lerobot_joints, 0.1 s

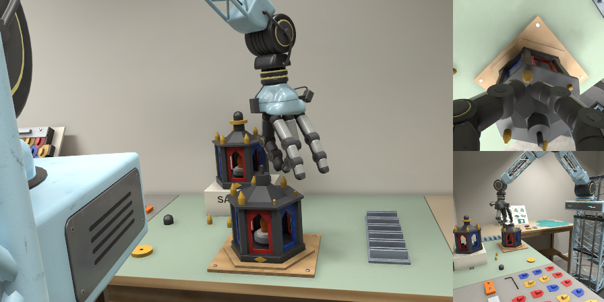R joints -5 51 -35 92 34 49 102, 749 -245 194, -1 -3 -100, -82 -57 3, 4, tips 0 -15 175, 30 102 173, 0 12 178, -30 102 173. Torso joints 676. Camera -205 -253 423, 97 13 -20, 12 -99 -8
{"j1.pos": -4.8, "j2.pos": 50.8, "j3.pos": -35.4, "j4.pos": 91.7, "j5.pos": 33.7, "j6.pos": 48.6, "j7.pos": 101.7, "grip.pos": 2, "thumb_x.pos": 0.0, "thumb_y.pos": -15.0, "thumb_z.pos": 175.0, "index_x.pos": 30.3, "index_y.pos": 102.2, "index_z.pos": 173.0, "middle_x.pos": 0.0, "middle_y.pos": 12.1, "middle_z.pos": 177.9, "ring_x.pos": -30.3, "ring_y.pos": 101.6, "ring_z.pos": 173.2, "t1.pos": 675.6}

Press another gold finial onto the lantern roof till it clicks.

{"j1.pos": -6.4, "j2.pos": 49.1, "j3.pos": -35.1, "j4.pos": 92.0, "j5.pos": 32.0, "j6.pos": 47.6, "j7.pos": 99.1, "grip.pos": 13, "thumb_x.pos": 0.0, "thumb_y.pos": -24.0, "thumb_z.pos": 176.0, "index_x.pos": 30.3, "index_y.pos": 117.2, "index_z.pos": 163.0, "middle_x.pos": 0.0, "middle_y.pos": 21.1, "middle_z.pos": 177.9, "ring_x.pos": -30.3, "ring_y.pos": 117.6, "ring_z.pos": 162.2, "t1.pos": 675.5}
